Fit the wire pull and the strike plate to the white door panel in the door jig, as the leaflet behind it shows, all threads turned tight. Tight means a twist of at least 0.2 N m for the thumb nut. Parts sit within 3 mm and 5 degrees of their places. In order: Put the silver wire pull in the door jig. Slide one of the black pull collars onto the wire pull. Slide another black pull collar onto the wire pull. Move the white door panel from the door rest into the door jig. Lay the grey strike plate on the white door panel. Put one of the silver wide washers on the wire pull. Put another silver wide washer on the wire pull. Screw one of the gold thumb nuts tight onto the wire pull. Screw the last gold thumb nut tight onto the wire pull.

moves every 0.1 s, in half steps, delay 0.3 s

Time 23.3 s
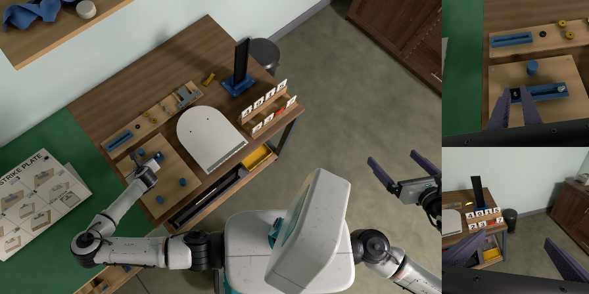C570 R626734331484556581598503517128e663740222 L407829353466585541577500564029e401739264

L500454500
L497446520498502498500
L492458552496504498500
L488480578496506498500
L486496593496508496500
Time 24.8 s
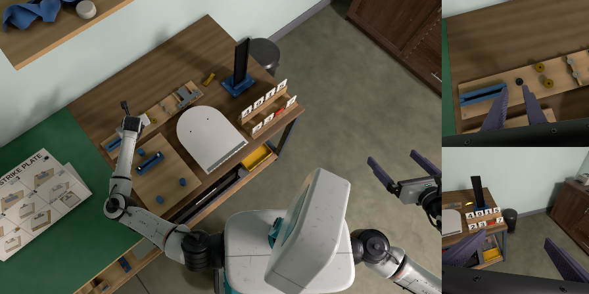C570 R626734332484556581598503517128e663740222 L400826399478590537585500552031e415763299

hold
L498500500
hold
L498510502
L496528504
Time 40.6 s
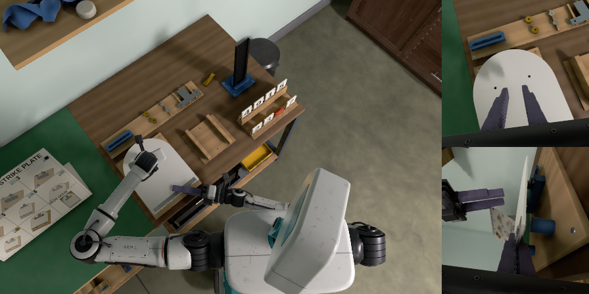C570 R445825328401500515500600501004e582809295 L422812354482593533587500549030e401739265

R500496500
hold
hold
hold
Re504498508
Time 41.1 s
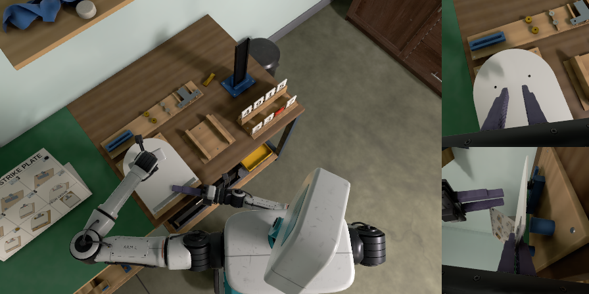C570 R445825328401500516500600501004e581809294 L422812354482593533587500549030e401739265

hold
R500496500
R500498498
R502500500
R502502500
R500504500
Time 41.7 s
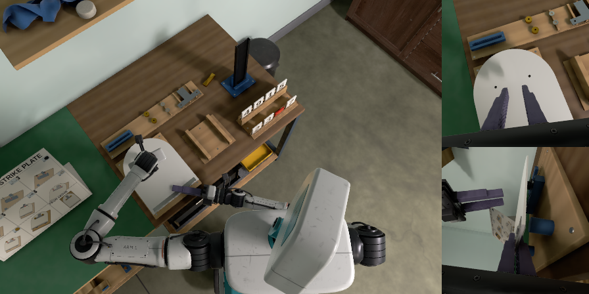C570 R445825328401500516500600501004e582808296 L422812354482593533587500549030e401739265

R500504498
R500508498
R502510498
R502508500
hold
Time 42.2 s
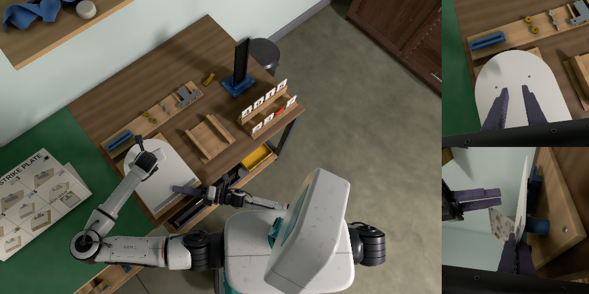C570 R445828328401500516500600501004e581809295 L422812354482593533587500549030e401739265

R500496500
hold
hold
R500498500500502500518
hold
hold
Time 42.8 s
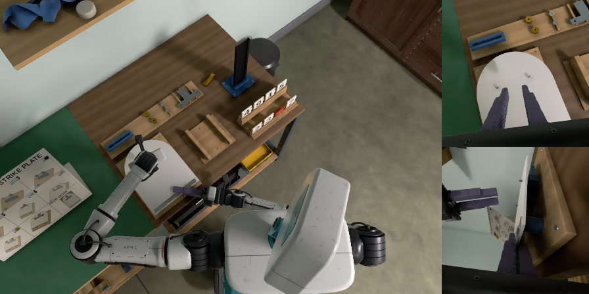C570 R445830328401499516500600501004e580809294 L422812354482593533587500549030e401739265

hold
R512504499
R538502494
R567504489
R581500488
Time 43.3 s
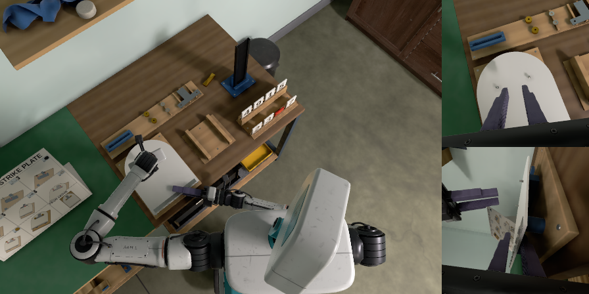C570 R446829328401499517499600501022e580809293 L422812354482593533587500549030e401739265

R585494488
R590484492 L500500500
R594474499
R596468503
R596466503
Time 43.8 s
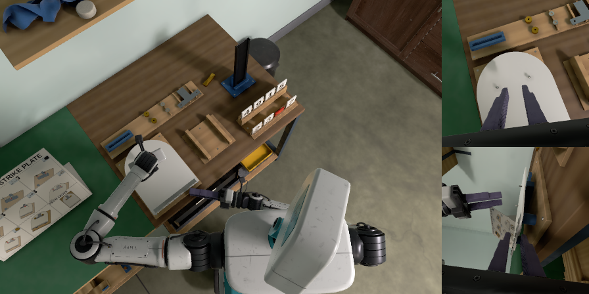C570 R465828325402500517500600501022e599812292 L422812354482593533587500549030e401739265

R594464503
R582468504e580464506
R560476503e558470505
R538484502e536482500
R518494503e516492499
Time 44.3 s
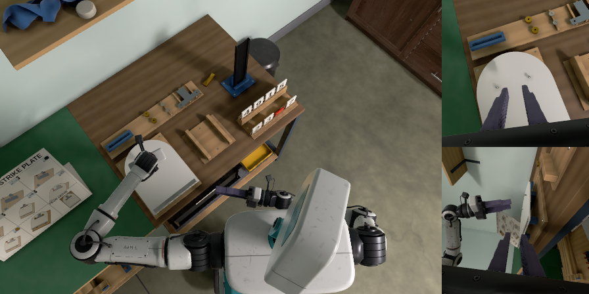C570 R492820326402500517500600501022e627807292 L422812354482593533587500549030e401739265

Re502498498
hold
hold
hold
hold
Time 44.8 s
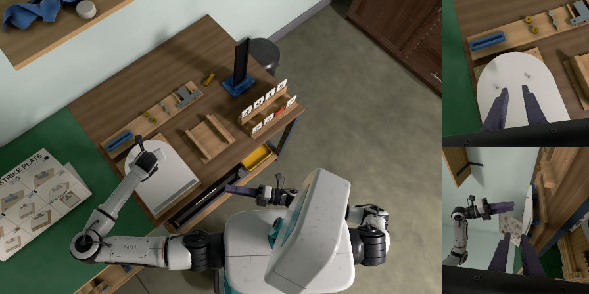C570 R499817326401500517500600501022e636802293 L422812354482593533587500549030e401739265

R500502500
hold
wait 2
B504500493
B513500477
R500502504 B523499460
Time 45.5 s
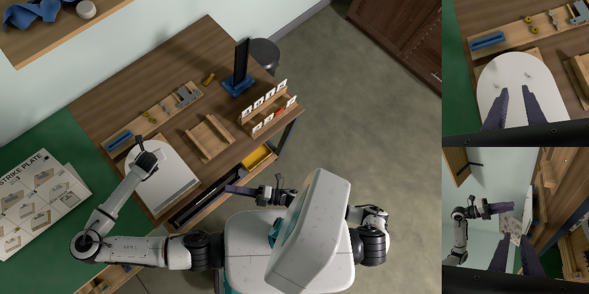C570 R499817326401499517500600501022e635802292 L422812354482593533587500549030e401739266

R502502506 L502502504 B531498447
L504500504 B535498439
B536498438
B532499443
B526499455
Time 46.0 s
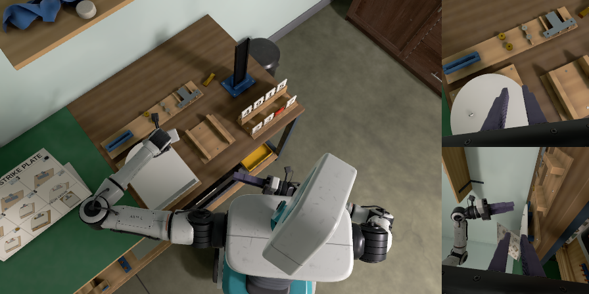C570 R510817342405499530500600501022e640802291 L438812380486593535593500537030e404739290

L498498498 B517499470
B507500488
R498500498 L496500496
hold
hold
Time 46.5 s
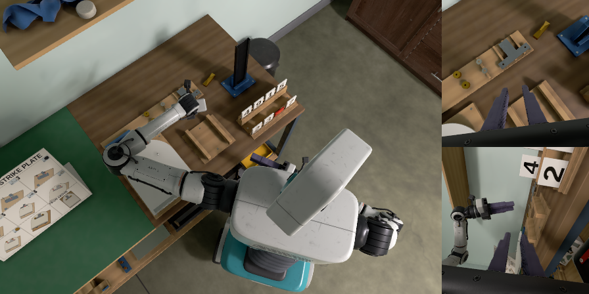C570 R527817361411499546500600501022e647802287 L462812410492593536598500520030e415740331

hold
hold
hold
L495508524500490500513
L490518548500480500500
L487528567500472500500
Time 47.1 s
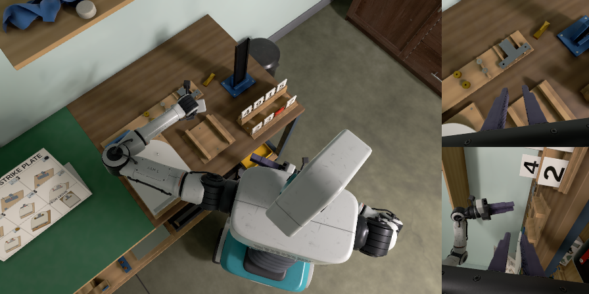C570 R526817360411499546500600501022e646802287 L461812409492593537598500520030e415739331

L482530577502466502500
L482532581502464502500
L482534579504466500500
L482538575504466502500
L485538567502468502500
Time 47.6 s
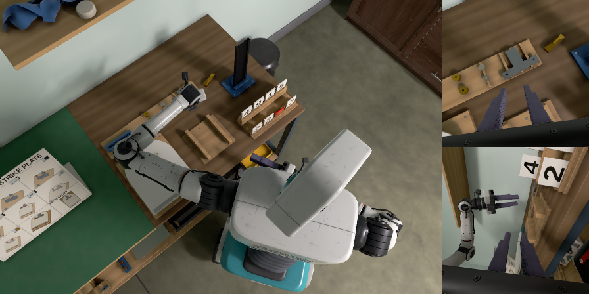C570 R526817360411499546500600501022e646802287 L458818425484593533590500543043e424756345

L489532554502476502500
L492522538504482502500
L495510520
L498502506
hold
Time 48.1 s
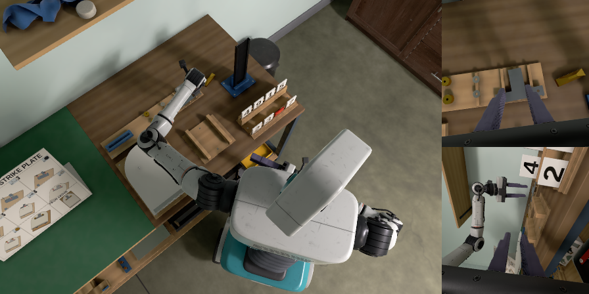C570 R526817360411499546500600501022e646802287 L454827442475593528576501565043e436765356

hold
hold
hold
L496518504
L494536508
L496538506
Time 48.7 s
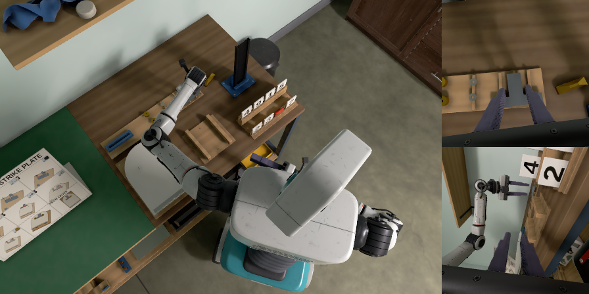C570 R526817360411499546500600501022e646802287 L454829444473592529574500568043e438766358

L498530502
L500516500
hold
L500500500
hold
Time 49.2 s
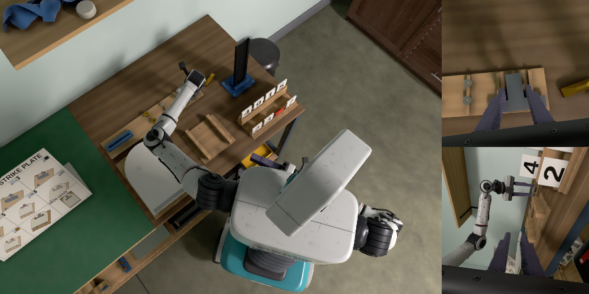C570 R526817360411499546500600501022e646802287 L452836445473592529574500568043e439769358

hold
hold
L500500500500498500460
L500500500500498500460
L500500500500500500460
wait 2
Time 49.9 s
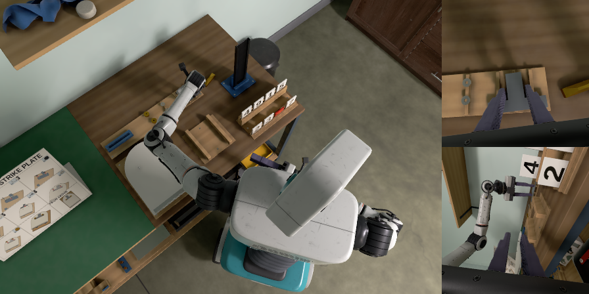C570 R526817360411499546500600501022e646802287 L452837445473592529573500568043e439769358

L500500500500500500490
L500486500500500500490
L500462500500500500490
L500440500
L500436498
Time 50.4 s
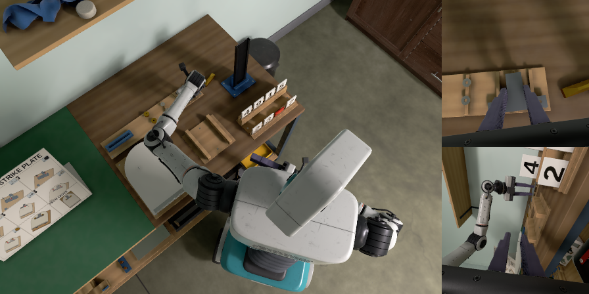C570 R526817360411499546500600501022e646802287 L452836445473592529573500568036e439769358

L493446482500502500500
L480462453
L469480426
L464494412498502498500
L462500408
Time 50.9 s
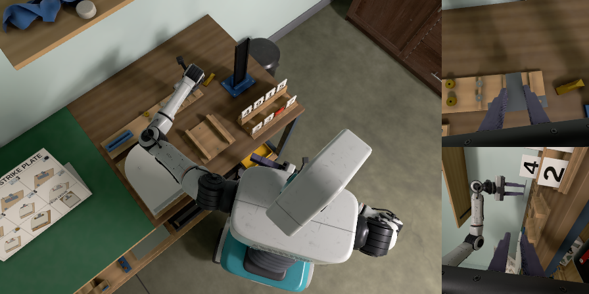C570 R526817360411499546500600501022e646802287 L451822442473592529574500567036e436764357

L462500406498502500500
L461500404
L461502402
L461502404498502498500
L461500404e493392434
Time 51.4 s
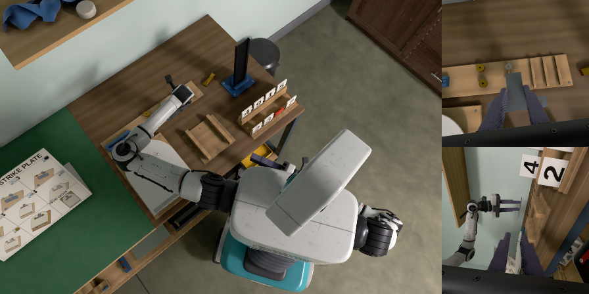C570 R526817360411499546500600501022e646802287 L441820418474592530575500566036e419750338

L463498404498502500500
L462500406
L461502404
L461500404498502500500
L462500408
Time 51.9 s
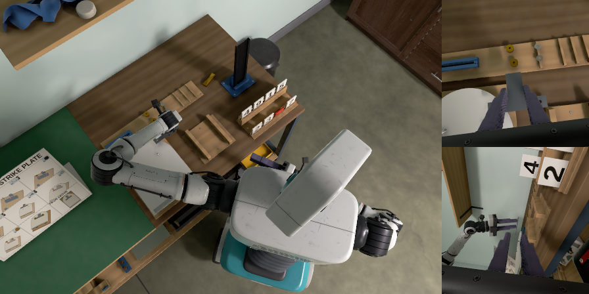C570 R526817360411499546500600501022e646802287 L430820391475592530576500565036e414720319

L464504412500502500500
L470508424
L477510443
L484508465
L495504484498500500500
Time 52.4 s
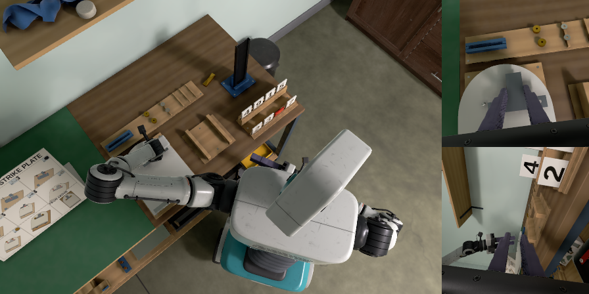C570 R526817360411499546500600501022e646802287 L420821366475592531577499563036e420702302

hold
hold
hold
L487500513
L479502525
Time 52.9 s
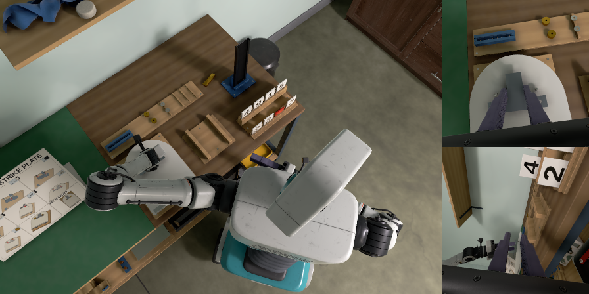C570 R526817360411499546500600501022e646802287 L418823359475592530577500563036e422699297

L479506525
L483506519
L489504512
L498506504
L500508500
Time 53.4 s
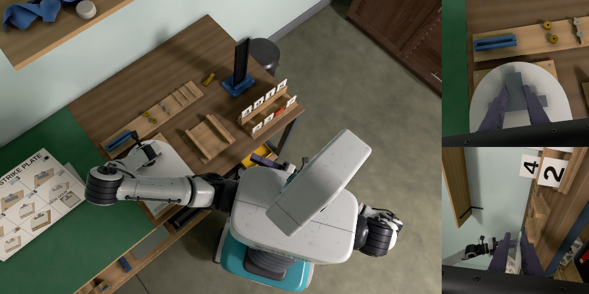C570 R526817360411499546500600501022e646802287 L414824364476592530577500563036e421700301

L500508500
L500510500
L500514500
L500510500
hold
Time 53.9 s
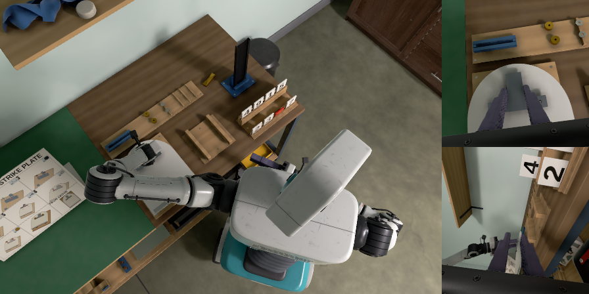C570 R526817360411499546500600501022e646802287 L413826365475592530577500563036e419703302

hold
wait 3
L500500498
hold
hold
hold
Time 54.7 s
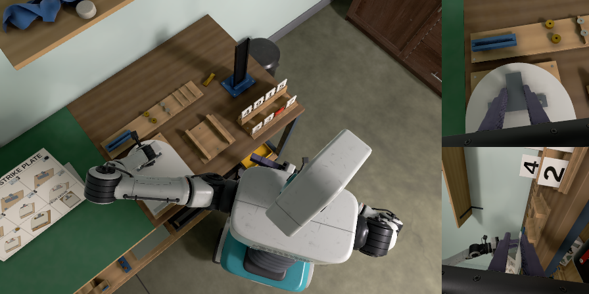C570 R526817360411499546500600501022e646802287 L413828365475592530577500563036e419704302

L500500500500500500510
L500500500500500500507
hold
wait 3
L500484502
L500456506e522458499
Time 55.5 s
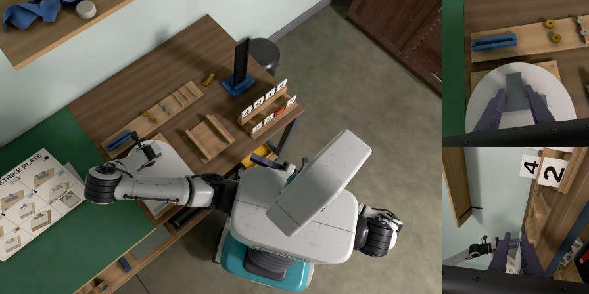C570 R526817360411499546500600501022e646802287 L413828365475592530577500563043e419704302

L505452526500502500500e523458515
L513472563500504500500e506490536
L516492591500506502500e488522551
L519500599502506502500e479540553
L519504601502506500500
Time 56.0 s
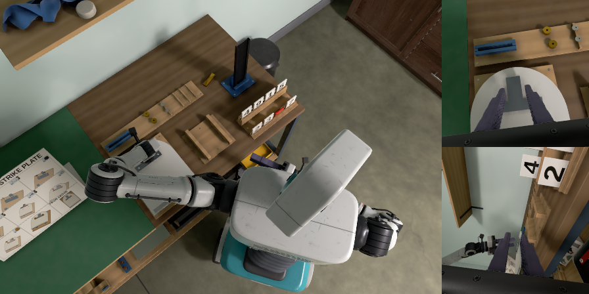C570 R526817360411499546500600501022e646802287 L413820367475592531578500563043e422698303

L519504601502508500500
L519504601502508500500
L517504601504506502500
L517506601504506502500
L519510601504508502500
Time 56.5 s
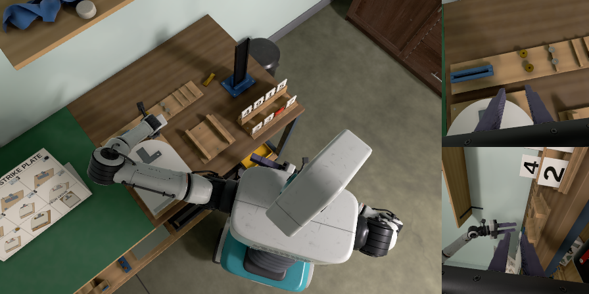C570 R526817360411499546500600501022e646802287 L418820394477592532581500558043e417710318

L517518595502508502500
L516526585502506500500
L513530571504504500500
L509528555504504502500
L506518534
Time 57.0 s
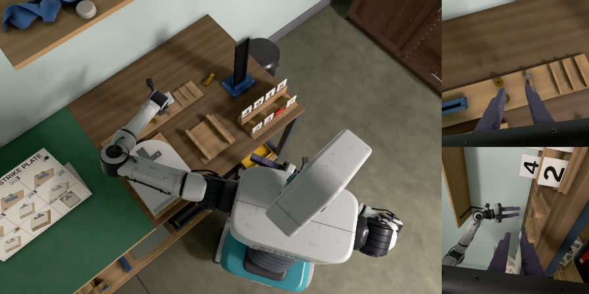C570 R526817360411499546500600501022e646802287 L424823421478591535585500552043e415738331

L501506516
L500500504
hold
hold
L498518504500500500487
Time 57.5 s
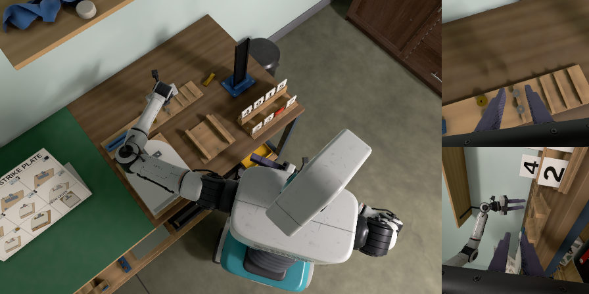C570 R526817360411499546500600501022e646802287 L426829434479591536586500550043e420756338

L496536506
L498540504
L498530502
L500516502
hold
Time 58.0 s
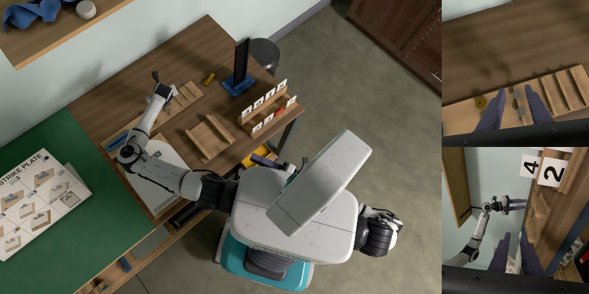C570 R526817360411499546500600501022e646802287 L426833434479591536586500550043e421758339

hold
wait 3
L500500500500500502486
hold
hold
hold
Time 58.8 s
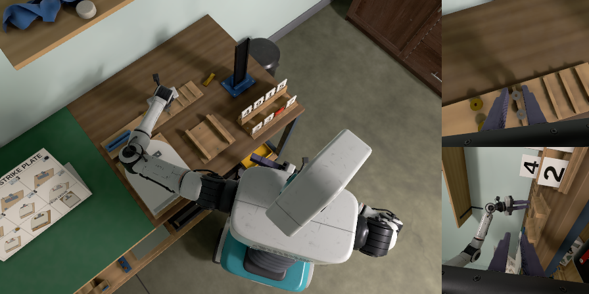C570 R526817360411499546500600501022e646802287 L425837435479591536586500550030e422760339

L500500500500500498494
hold
L500482500
L500454500
L498434492500502500500
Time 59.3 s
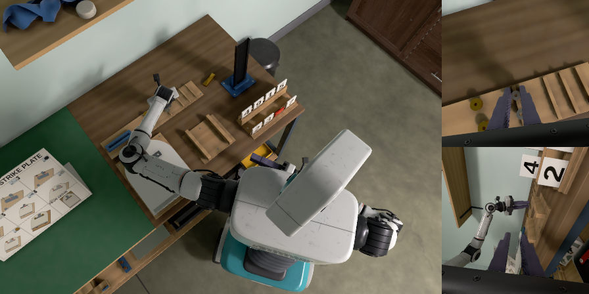C570 R526817360411499546500600501022e646802287 L425837435479591536586500550019e422760339

L497428480
L492444458500502500500
L485474427500504500500
L483496405
L483500397e500362454
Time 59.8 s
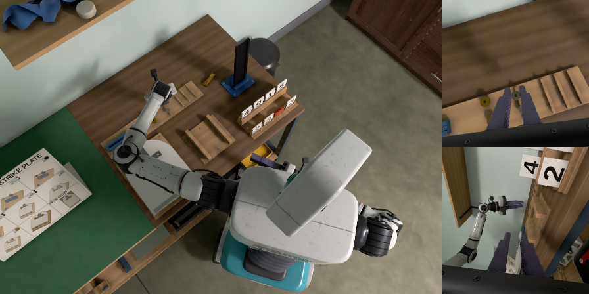C570 R526817360411499546500600501022e646802287 L425824433479590537587500549019e418752337

L481500395498502498500e512382455
L481502397498504498500e516404453
L481502397
L481502397498502500500
L481500399
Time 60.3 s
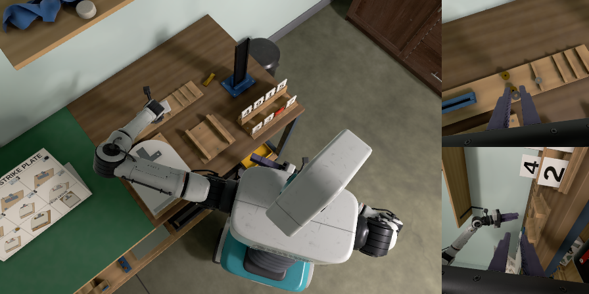C570 R526817360411499546500600501022e646802287 L420821408480590538588500547019e416717323

L481500399498502500500
L481502399498504500500
L481502399
L481504401500502500500
L481508405498502500500
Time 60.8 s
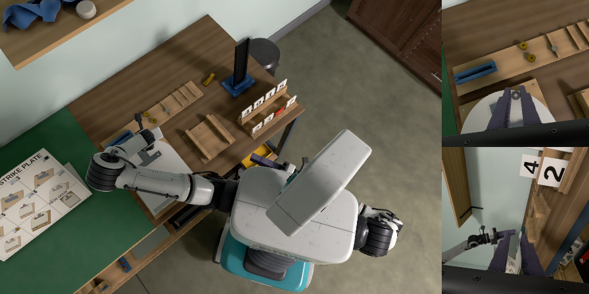C570 R526817360411499546500600501022e646802287 L415821380481590538589500545019e421700309

L484510419498502500500
L489510437498502500500e512496463
L494508460e507498480
L497504484e502498494
Le500498502
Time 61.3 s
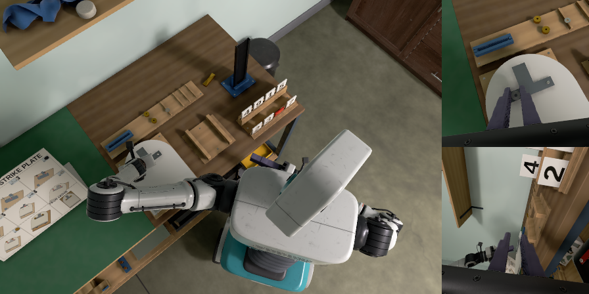C570 R526817360411499546500600501022e646802287 L410822354482590539590500543019e425697288

hold
hold
L493502514
L489506525
L491508524
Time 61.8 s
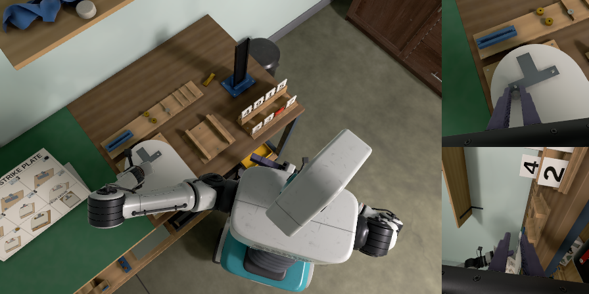C570 R526817360411499546500600501022e646802287 L409823349482591538591500542019e426697286

L493506514
L496506506
L498508502
L500510500
L500512500
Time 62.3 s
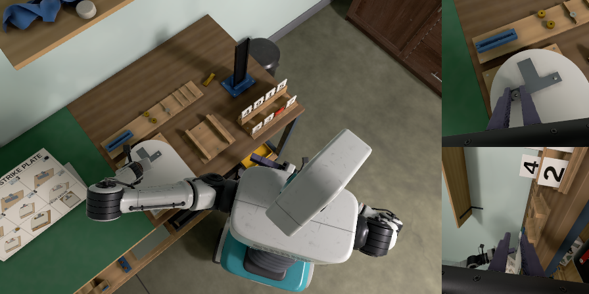C570 R526817360411499546500600501022e646802287 L407825353482591538591500542019e423698290

L500508500
hold
hold
hold
hold
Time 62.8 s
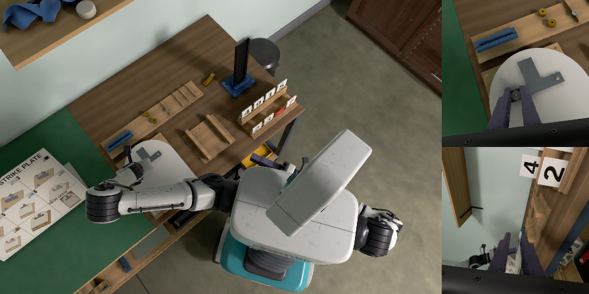C570 R526817360411499546500600501022e646802287 L407827353482591538591500542019e422701289

L500502500500500500510
hold
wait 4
L502486502
L504462506
L509454526
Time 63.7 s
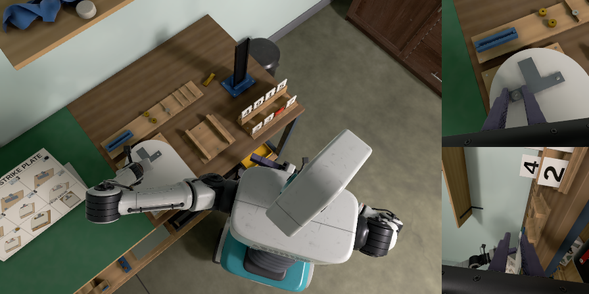C570 R526817360411499546500600501022e646802287 L407827353482591538591500542029e422701289

L519472559500496500500e507476554
L528492581500494500500e491500564
L532502590500494500500e483518563
L530502592502494500500e481526561
L530502592502494500500
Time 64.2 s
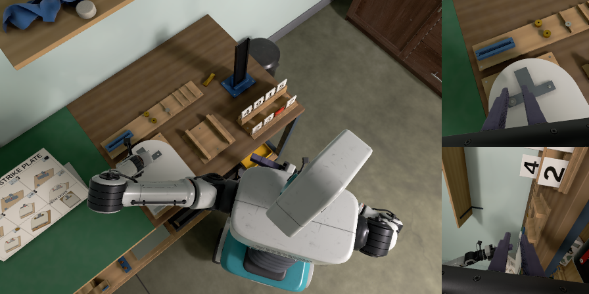C570 R526817360411499546500600501022e646802287 L410819362481591538590500544029e425694300

L532504592500494500500
L532504592500494500500
L530502592502494500500
L530502592502494500500
L532506592502494500500
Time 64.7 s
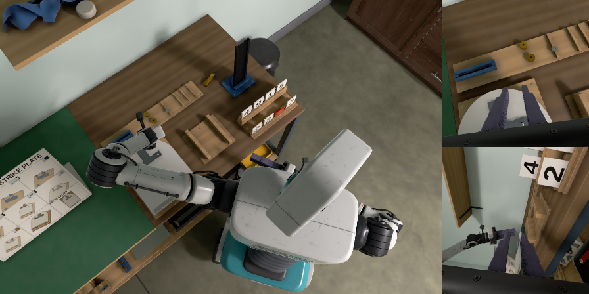C570 R526817360411499546500600501022e646802287 L418820385479591536587500549029e420701314

L532510594502494500500
L528518587502494502500
L524526575502494502500
L521530561502496500500
L516528547502498500500
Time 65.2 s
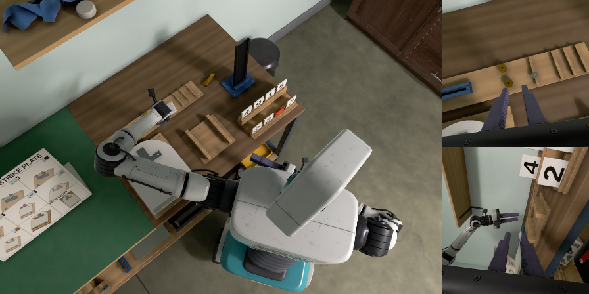C570 R526817360411499546500600501022e646802287 L427822411477591535584500554029e415725327

L509518530502498502500
L503506512
hold
L500500500
hold
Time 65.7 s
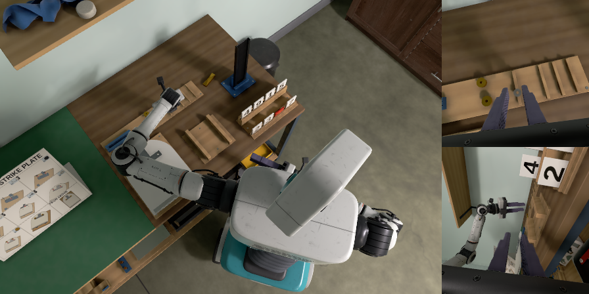C570 R526817360411499546500600501022e646802287 L432829426476591534582500557029e418753335

L500510502
L498528506
L496538506
L498534504
L500522500
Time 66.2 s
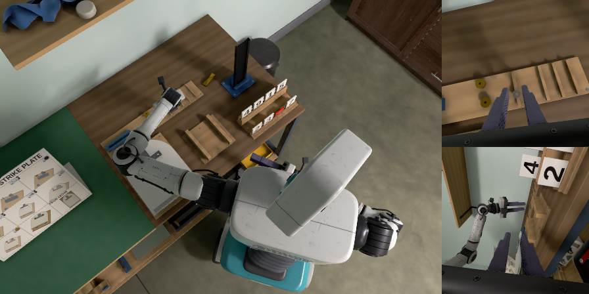C570 R526817360411499546500600501022e646802287 L432830426475591534582501557029e418754336

L500510500
hold
hold
L500500500500500500486
hold
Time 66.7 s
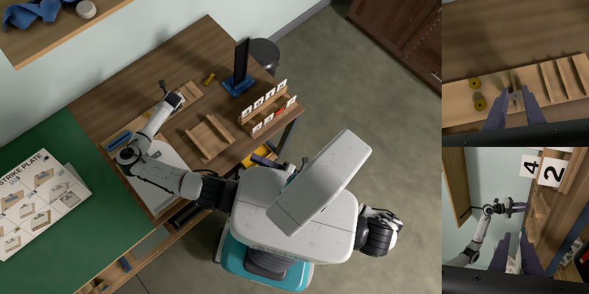C570 R526817360411499546500600501022e646802287 L431837427475591535582500557029e420758336

hold
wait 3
L500496500
L500470500500502500494
L500442498500504500500
L501428488500514498500
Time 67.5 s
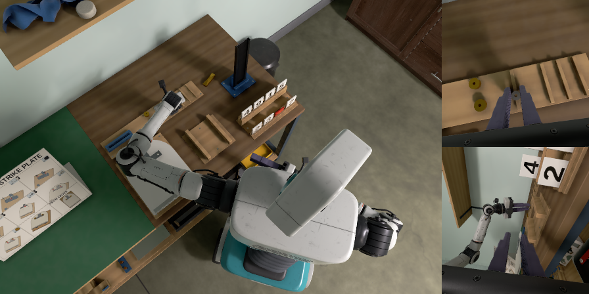C570 R526817360411499546500600501022e646802287 L431837427475591534582500557019e420758336

L499432474500524498500
L497458446500528500500
L494486418500528500500
L493498404498528500500
L491500399498526498500
